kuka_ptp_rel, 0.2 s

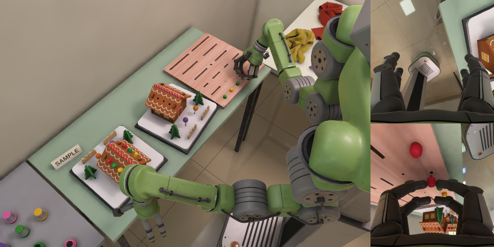R joints 56 -20 67 56 83 -140 -134, 378 -434 27, 30 36 -88, -77 64 0, 13, tips 18 -15 130, 18 13 131, -18 11 129, -18 -10 129. L joints 20 -19 90 46 110 160 -133, 460 336 136, 0 0 -100, 74 -67 0, 126, tips 18 74 147, 18 -74 147, -18 -74 147, -18 74 147. Torso joints 715. Base. Camera 236 586 1100, 21 -52 -83, -92 -38 0

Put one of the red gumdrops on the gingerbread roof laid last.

R: PTP_REL {A1 -2.40, A2 -0.90, A3 2.37, A4 0.41, A5 -0.37, A6 0.03, A7 3.82}
R: GRIP(0.0)
L: PTP_REL {A1 -0.01, A2 0.07, A3 -0.05, A4 -0.03, A5 0.01, A6 -0.01, A7 0.01}
